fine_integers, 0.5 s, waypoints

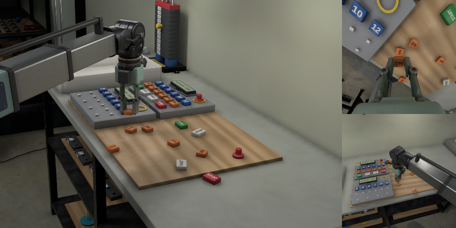R 718 401 90, 0 0 -100, 69 -72 0, 26. Base. Camera 169 -889 618, 44 82 -36, 89 -46 3
71765,40083,9044,29107,11758,18,2609,0,0,0

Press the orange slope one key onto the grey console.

70722,62533,9046,31249,3143,-12,35,-1,-23,-1
